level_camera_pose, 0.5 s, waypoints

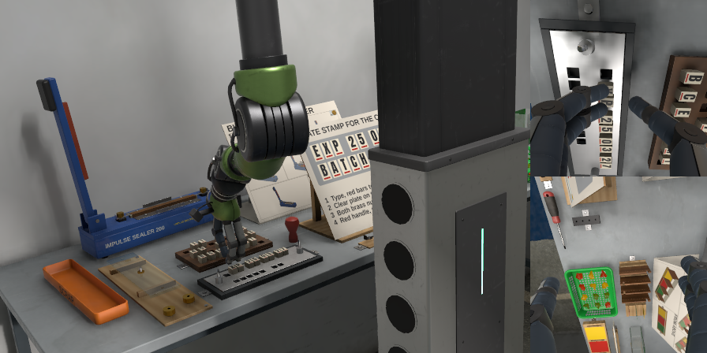R 462 243 1892, 0 100 0, -57 0 82, 126, tips 0 -75 146, 12 74 147, -12 74 147. L -131 556 1323, 0 100 0, -53 0 85, 21, tips 0 20 145, 12 -19 147, -12 -19 147. Base. Camera 605, -2 28 96, 100 9 0
R615561723500600500443500582126t500500500i500500500m500500500 L467639581500600500447500585021t500500500i500500500m500500500 B500500500

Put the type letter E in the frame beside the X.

L460640601500600500443500582022m500501500
